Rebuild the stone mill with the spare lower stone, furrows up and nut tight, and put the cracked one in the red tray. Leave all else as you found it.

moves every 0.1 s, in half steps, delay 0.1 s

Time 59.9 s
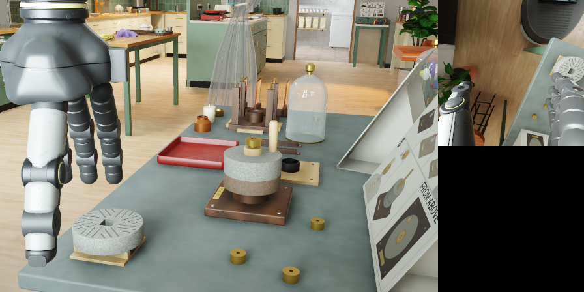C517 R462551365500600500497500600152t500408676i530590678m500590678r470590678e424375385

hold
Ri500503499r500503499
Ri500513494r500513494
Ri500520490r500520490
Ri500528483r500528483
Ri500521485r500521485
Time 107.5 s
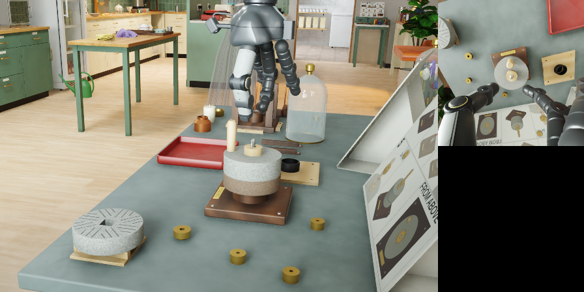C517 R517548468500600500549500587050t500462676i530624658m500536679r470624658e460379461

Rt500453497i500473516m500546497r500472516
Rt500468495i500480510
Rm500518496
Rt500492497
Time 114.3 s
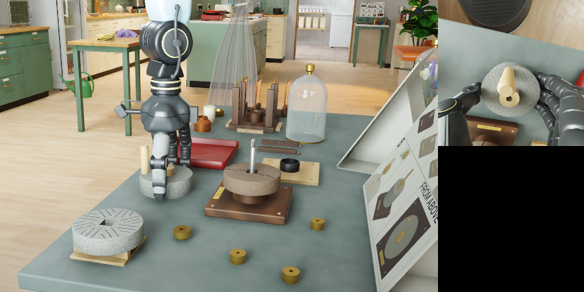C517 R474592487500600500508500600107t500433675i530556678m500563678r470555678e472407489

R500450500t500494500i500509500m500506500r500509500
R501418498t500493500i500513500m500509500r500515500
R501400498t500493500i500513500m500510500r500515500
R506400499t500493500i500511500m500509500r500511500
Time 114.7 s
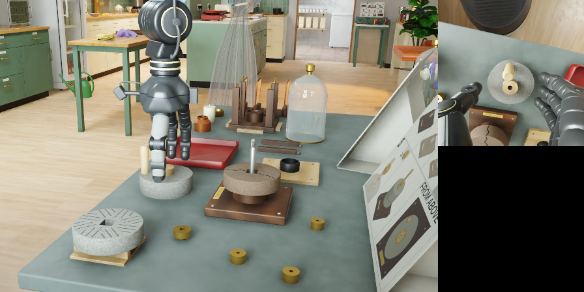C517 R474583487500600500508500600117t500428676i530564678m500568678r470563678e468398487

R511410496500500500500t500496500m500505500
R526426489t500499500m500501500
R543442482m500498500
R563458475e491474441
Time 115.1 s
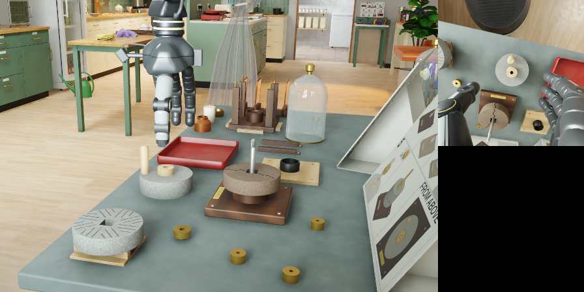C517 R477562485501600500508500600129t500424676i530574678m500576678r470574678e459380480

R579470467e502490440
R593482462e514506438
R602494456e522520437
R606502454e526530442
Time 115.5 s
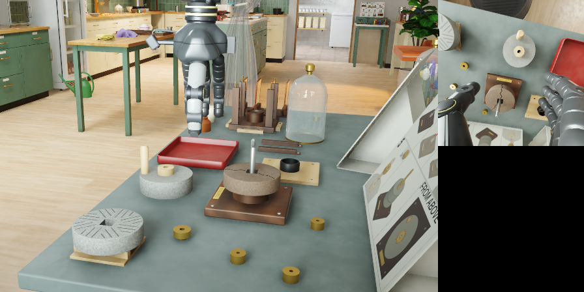C517 R494557478500600500508500600128t500423676i530574678m500575678r470574678e459377468

R605506456
R588516465
R569530471
R537554483
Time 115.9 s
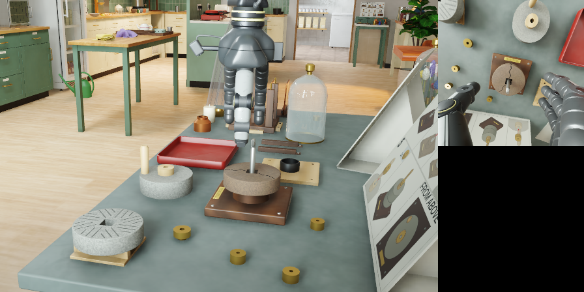C517 R512558470499600500508500600128t500423676i530574678m500575678r470574678e464385457

R514572495
R502582501
R499582502
R498568499
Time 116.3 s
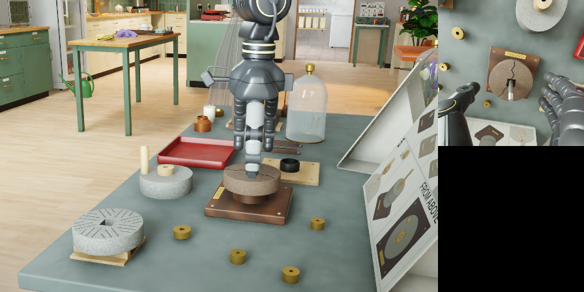C517 R517574468499600500509500600128t500423676i530574678m500575678r470574678e471397456

R497548500
R499524502
hold
hold
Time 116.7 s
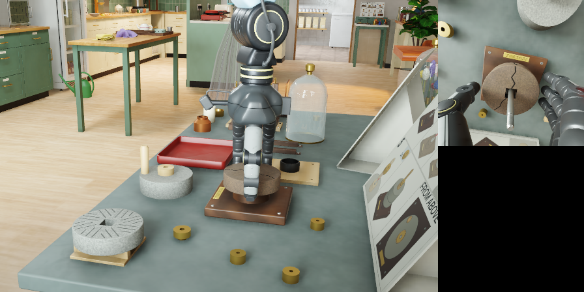C517 R517583468500600500509500600128t500423676i530574678m500575678r470574678e475406457

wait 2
Rt500502500i500499500m500498500r500499500
Rt500505500i500496500m500495500r500496500
Rt500509500i500492500m500491500r500492500
Rt500511500i500490500m500490500r500490500
Rt500509500i500489500m500489500r500489500
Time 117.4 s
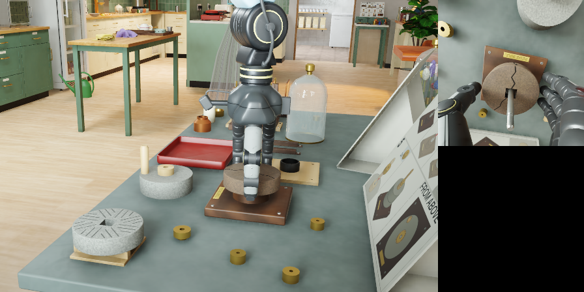C517 R517583468500600500508500600119t500428676i530571678m500570678r470570678e475406457

Rt500507500i500489500m500489500r500489500
Rt500496501i500501500m500499501r500501500
Rt500506502i500498501m500494501r500498501
Rt500521501i500492500m500487500r500492500
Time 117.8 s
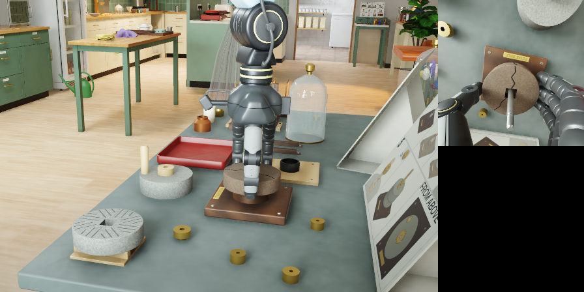C517 R517583468500600500508500600107t500433676i530560678m500563678r470559678e475406458

Rt500532499i500484500m500481500r500484500
Rm500481500
Rt500534495i500484498m500472498r500482498
Ri500484498
Rm500472498
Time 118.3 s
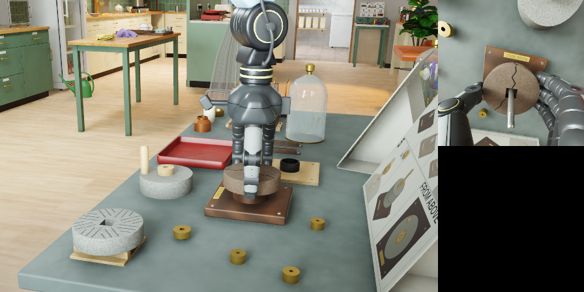C517 R517583468500600500508500600103t500437676i530555678m500562678r470555678e475406457

R500498500t500534497i500486499r500484499
Rt500532497i500488499m500475499r500486499
Rt500530498m500476499r500487499
Rt500529498i500489499m500477499r500488499
Rt500528498i500490499
Rt500527499i500490500
R500494500m500478500r500489500
R500480500
R500462500
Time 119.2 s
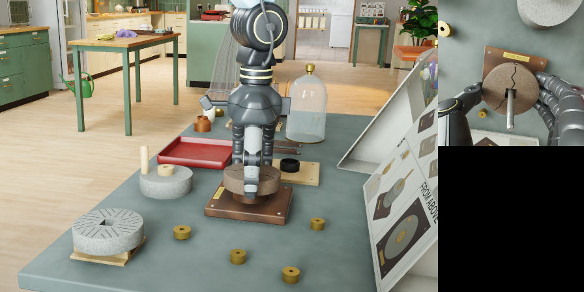C517 R517583468500600500508500600103t500436676i530554678m500562678r470555678e475406457

R500436500t500528498i500489499m500477499r500487499
R500420500
R501408498t500530498i500488499m500476499
R499402502500498500500
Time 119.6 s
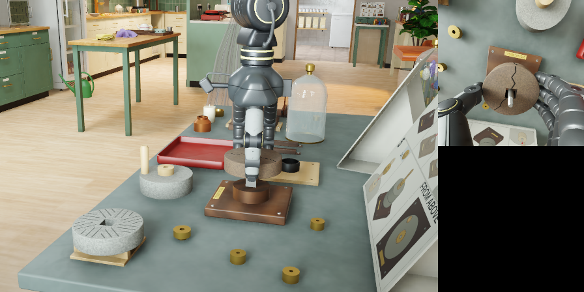C517 R517572468500600500509500600103t500436676i530554678m500562678r470555678e471397456

R496414512500494500500
R489436529502490501500
R477464558500484503500t500529498i500489499m500477499
R470480585499482502500
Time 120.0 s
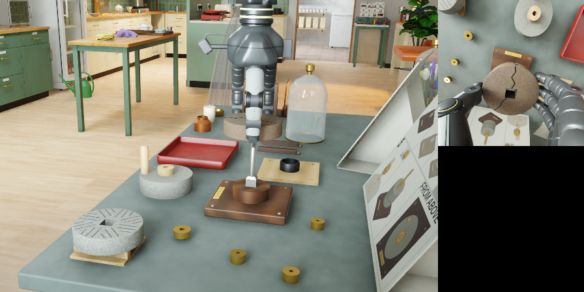C517 R516556471501600500505500600103t500436676i530554678m500562678r470555678e464384455

R463490604500480500500
R459494609500478500500
R462496606500478500500
R462494606500478500500e485496578
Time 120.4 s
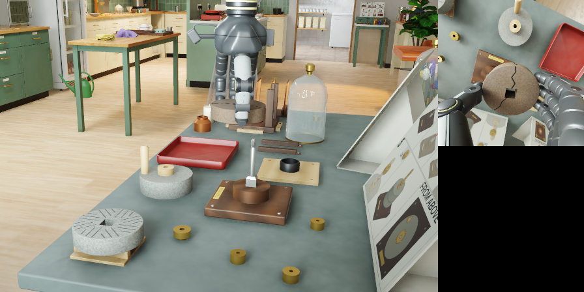C517 R509554490500600500490500600103t500436676i530554678m500562678r470555678e462381467

R459494609500478500500
R458496608500478500500
R462500601500480500500
R465506594502482501500
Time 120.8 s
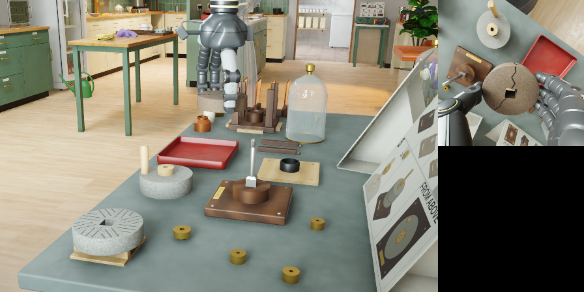C517 R501554513500600500475500597103t500436676i530554678m500562678r470555678e459381483

R470520585502482501500
R472536571500482500500
R478554556500482500500
R482566544500484500500
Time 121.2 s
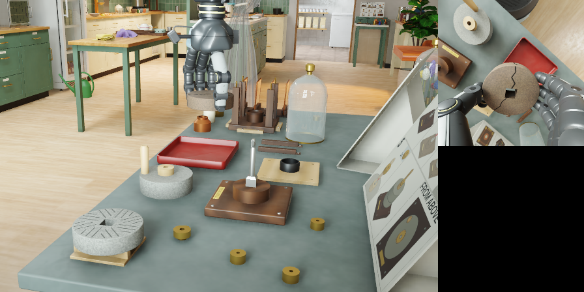C517 R495559531500600500462500593103t500436676i530554678m500562678r470555678e458386496

R487580530501484498500
R492586521501482498500
R496574509500484500500
R499552502503490500500
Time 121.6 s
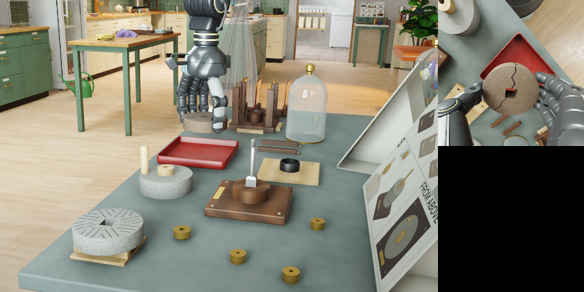C517 R492575538500600500451500587103t500436676i530554678m500562678r470555678e462399505

R500524497
hold
hold
hold
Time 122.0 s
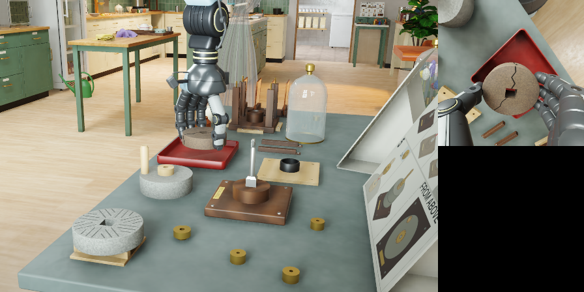C517 R492583538500600501447499585103t500436676i530554678m500562678r470555678e465406506

hold
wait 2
R501494498498500499500
hold
hold
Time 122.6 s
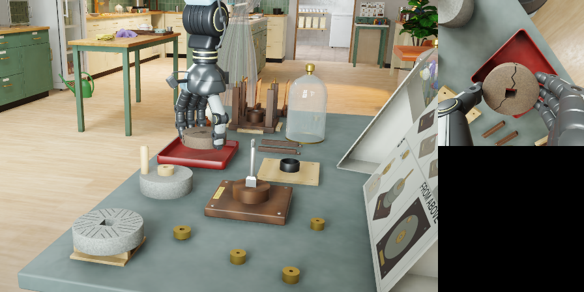C517 R492583538500600500447500585103t500436676i530554678m500562678r470555678e464406507

hold
R494510505
R489522512
R490532510
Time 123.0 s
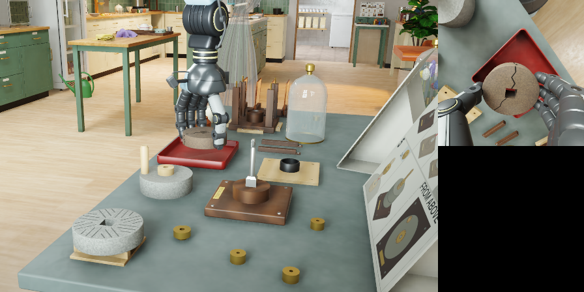C517 R492584539500600500447500585103t500436676i530554678m500562678r470555678e464406508

R496530505
R498526499
R500518500
R498508499
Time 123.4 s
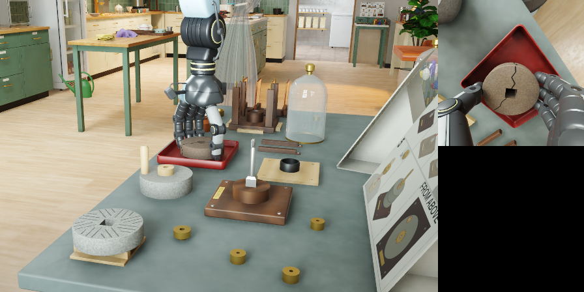C517 R491591540500600500447500585103t500436676i530554678m500562678r470555678e465412511

hold
Rt500528499
hold
R500500500t500521500i500492500m500483500r500491500
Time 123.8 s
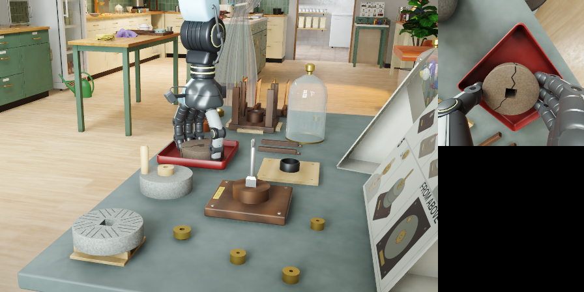C517 R491592540500600500447500585103t500436676i530554678m500562678r470555678e466413511

R500498500t500507500i500497500m500494500r500497500
R500496500t500499500i500501500m500501500r500501500
hold
Ri500501500m500501500r500501500
Rt500501500i500501500m500501500r500501500
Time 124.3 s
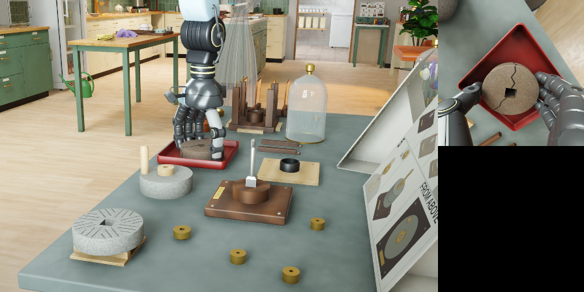C517 R491592540500600500447500585107t500433676i530556678m500564678r470556678e465413511

R498494499t500498500i500503500m500503500r500503500
R498474499t500495500i500510500m500507500r500510500
R498448499t500492500i500514500m500509500r500512500
R501418496500504500500t500491500i500514500m500510500r500513500
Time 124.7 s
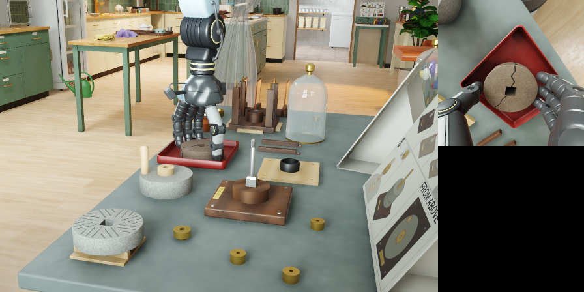C517 R491588540501600500447500585115t500431676i530562678m500569678r470563678e465411511

R499400492499510502500t500491500i500512500m500510500r500511500
R495394479499512502500t500489500i500510500m500511500r500511500
R489402464499512502500t500491500i500508500m500508500r500509500
R484418444502514501500t500495500m500503500
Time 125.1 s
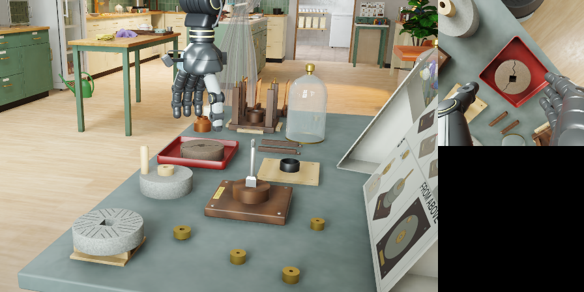C517 R490569537501600500453500588140t500419676i530578679m500582678r470578679e460395505

R480436426502514501500t500499500
R476460408499512502500m500498500
R472480400499512502500m500497500
R470492393499514502500
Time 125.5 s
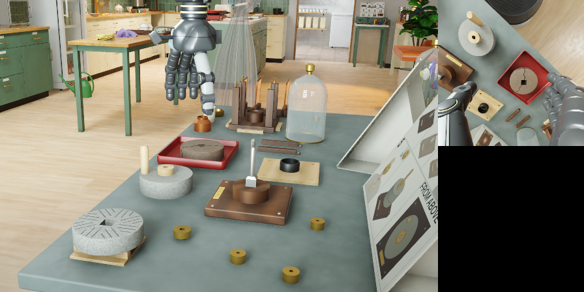C517 R485557521501600500461500592142t500417676i530581678m500583678r470581678e455381494

R472498387499514502500
R470500386499514502500
R469500387499514502500
R469500387500514500500
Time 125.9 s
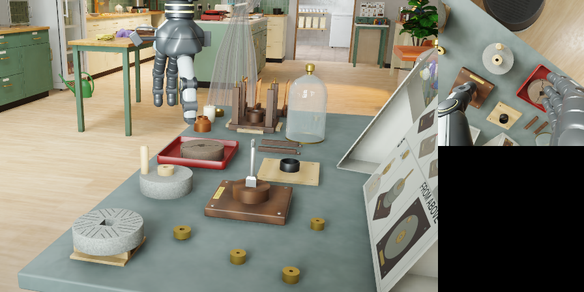C517 R479557498500600500471500596141t500417676i530581678m500581678r470581678e455376483

R470498389500514500500
R469500387500514500500
R470500389499514502500
R469500387499514502500
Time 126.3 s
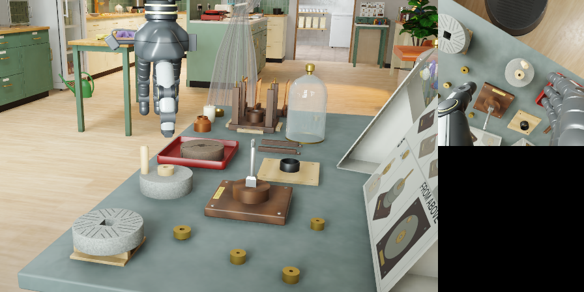C517 R473557475500600501480500598141t500417676i530581678m500581678r470581678e455373470

R470500389500514500500
R470500389500514500500
R469500387499514502500
R470504389499514502500
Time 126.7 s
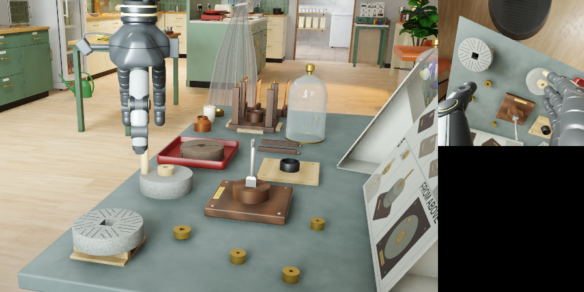C517 R466557452500600501490499600141t500417676i530581678m500581678r470581678e455372453

R471510391500514500500
R472528400500514500500
R475546412498514499500
R482570434497512500500
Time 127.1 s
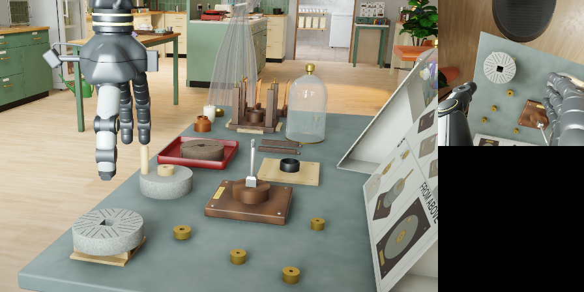C517 R460561430500600501500499600141t500417676i530581678m500581678r470581678e454374435

R489582457497512500500e552582476
R494576478500510500500e547578487
R496556489e536558502
R498530499498502499500e522532511
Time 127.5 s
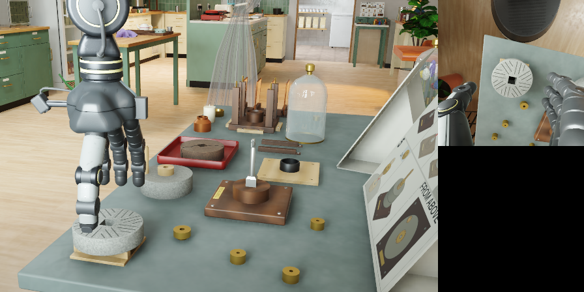C517 R458576422500600501508499600141t500417676i530581678m500581678r470581679e463390428

Re510512510
hold
hold
hold
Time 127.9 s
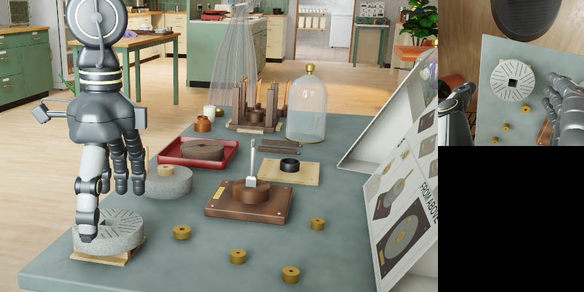C517 R458578422500600500509500600141t500417676i530581678m500581678r470581679e466394429

hold
hold
R502500501
hold
hold
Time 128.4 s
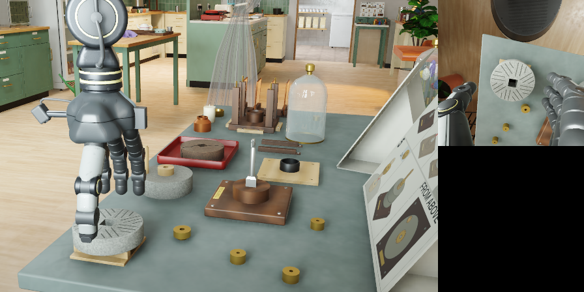C517 R458578422500600500509500600141t500417676i530581678m500581678r470581679e466394429

hold
R498514503t500502500i500499500m500499500
R498528506t500505500i500496500m500495500r500496500
R501538506t500508500i500492500m500492500r500492500
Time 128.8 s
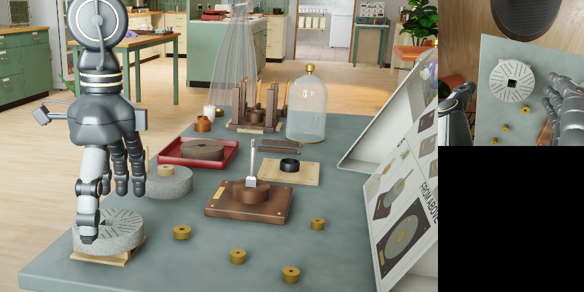C517 R458580422500600500509500600139t500418676i530580679m500580678r470581679e467395430

R502538501t500510500i500490500m500490500r500490500
R500534500t500509500i500490500m500490500r500490500
R499528502t500507500i500490500m500489500r500490500
R500516503t500506500i500489500m500489500r500489500
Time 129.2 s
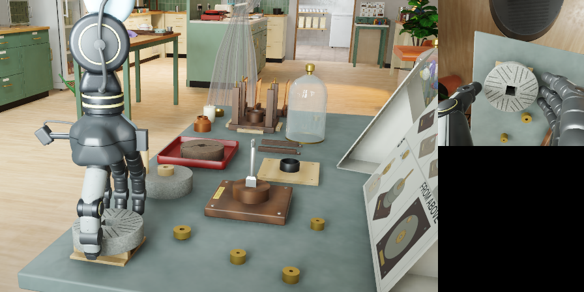C517 R458588423500600500509500600116t500428676i530569679m500568678r470569679e471403431

Rt500506500i500489500m500489500r500489500
Rt500507500i500491500m500501500r500490500
Rt500502500i500496500r500496500
Rt500498500i500501500m500499500r500501500
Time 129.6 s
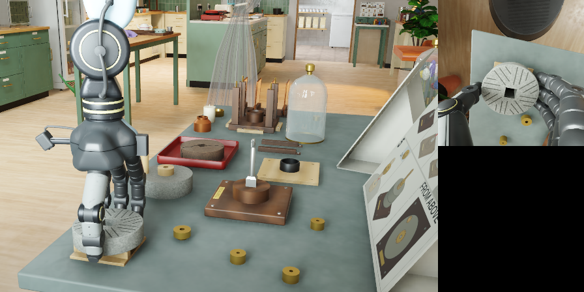C517 R458589423500600500509500600107t500433676i530556678m500563678r470557679e472405432

Rt500510501i500495500m500490500r500496500
Rt500524500i500488499m500485500r500489499
Rt500535498i500483499m500480500r500483499
Rr500486499
Rt500537496i500480498m500475499r500481498
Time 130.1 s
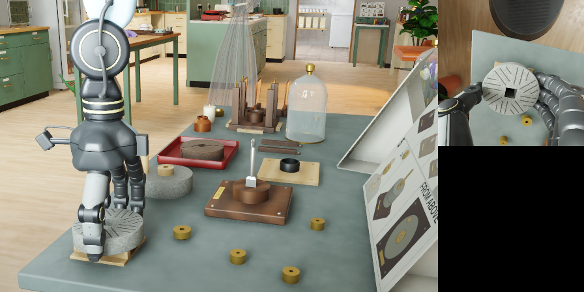C517 R458589423500600500509500600103t500436676i530554678m500562678r470554678e472405432

Rt500536496r500482498
Rt500534497i500482499m500476499
R500496500t500531497i500483499m500478499r500484499
R500476500t500530498i500484499r500485499
R500452500t500529498m500479499
R502424501i500485499r500486499
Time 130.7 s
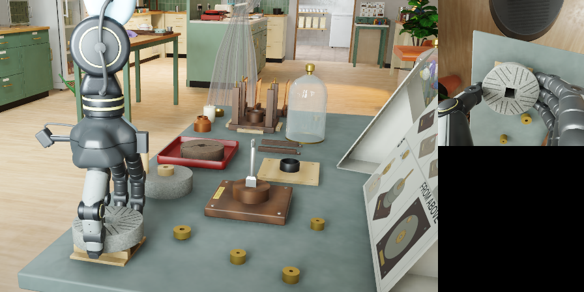C517 R458587423500600500509500600103t500436676i530554678m500562678r470554678e472404431

R505408504t500528498m500480499
R513404510
R519412514
R531426523
